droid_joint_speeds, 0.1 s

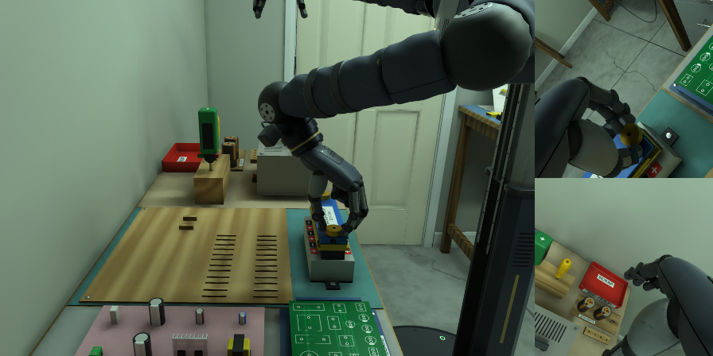R joints 100 47 -71 121 -106 98 -110, 484 -156 437, 0 0 -100, 100 0 0, 96, tips 15 -12 123, 21 106 124, 4 106 125, -13 107 122, -28 104 102. L joints 62 60 -86 98 87 -106 -156, 371 368 101, 0 0 -100, 96 -29 0, 22, tips 17 -28 124, 24 -66 126, 6 -63 125, -10 -43 56, -22 -41 51. Torso joints 838. Base. Camera 443 1026 430, 6 -93 -35, -100 -6 1

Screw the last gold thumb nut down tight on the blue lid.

[0.00, 0.01, 0.00, 0.01, 0.01, 0.00, 0.01, 0.00, 0.000, 0.000, 0.000, 0.000, 0.000, 0.000, 0.000, 0.000, 0.000, 0.000, 0.000, 0.000, 0.000, 0.000, 0.000, -0.25, 0.24, 0.35, -0.32, 0.76, 0.47, 1.21, 0.71, -0.007, 0.012, 0.000, -0.001, -0.015, -0.001, 0.000, -0.012, -0.002, 0.000, 0.000, 0.000, 0.000, 0.000, 0.000, 0.000, 0.000, 0.000, 0.00]
